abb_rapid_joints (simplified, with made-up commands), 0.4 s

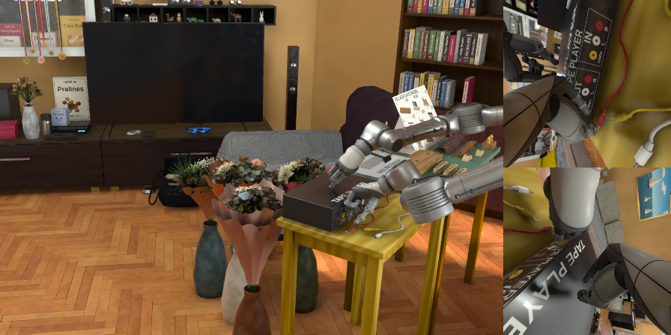R joints 73 19 -73 69 66 -35 -37, 796 118 113, 57 3 -82, -6 100 0, 7, tips 16 34 134, 17 67 136, 7 47 81, -11 43 72. L joints 52 45 -78 106 11 -77 49, 678 198 42, 24 52 -82, -90 43 0, 10, tips 15 -31 134, 16 -69 135, 7 -47 80, -11 -44 72. Torso joints 712. Base. Camera 10 1738 795, 54 -77 -33, -82 -58 1
T_ROB_R: MoveAbsJ [72.8,18.7,-72.7,68.7,66.3,-34.6,-37.2], v10, fine, tool0;
T_ROB_R: g_MoveTo 6.8;
T_ROB_R: Set_thumb [15.8,34.0,134.5];
T_ROB_R: Set_index [16.8,66.6,135.5];
T_ROB_R: Set_middle [6.6,47.3,80.8];
T_ROB_R: Set_ring [-10.8,43.4,71.7];
T_ROB_L: MoveAbsJ [52.3,45.0,-78.1,105.6,10.6,-76.8,48.8], v10, fine, tool0;
T_ROB_L: g_MoveTo 10.2;
T_ROB_L: Set_thumb [15.4,-31.4,133.7];
T_ROB_L: Set_index [16.3,-68.9,135.2];
T_ROB_L: Set_middle [7.2,-46.7,79.8];
T_ROB_L: Set_ring [-10.8,-43.9,71.5];
Set_torso [711.5];
Set_base [0.0,0.0,0.0];

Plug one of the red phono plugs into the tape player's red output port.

T_ROB_R: g_MoveTo 6.7;
T_ROB_R: Set_thumb [15.5,33.9,134.5];
T_ROB_R: Set_index [15.9,67.2,135.8];
T_ROB_R: Set_middle [6.6,46.3,80.2];
T_ROB_R: Set_ring [-10.8,44.1,71.3];
T_ROB_L: MoveAbsJ [50.3,43.6,-78.8,102.4,8.1,-74.6,49.5], v80, fine, tool0;
T_ROB_L: g_MoveTo 10.0;
T_ROB_L: Set_thumb [15.4,-31.3,133.7];
T_ROB_L: Set_index [16.3,-68.5,135.3];
T_ROB_L: Set_middle [7.1,-46.6,79.5];
T_ROB_L: Set_ring [-10.8,-43.9,71.1];
Set_base [0.1,-0.1,0.0];
